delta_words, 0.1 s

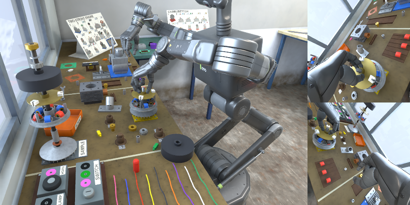R -108 347 1105, 0 100 0, -63 0 -78, 11, tips 15 28 124, 15 65 125, 6 43 74, -10 40 66, -21 39 59. L -39 429 854, 0 100 0, 97 0 -24, 18, tips 15 -29 125, 24 -61 126, 7 -63 125, -10 -41 57, -21 -40 52. Base. Camera 555, 1 50 87, 100 -1 0

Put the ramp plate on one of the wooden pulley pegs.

R right 0 open 1t500500500i500501500m500500500l501500499 L left 1 up 31 near 1 close 15t501487496i499507498m499504498r499499499l500500500 B500500500
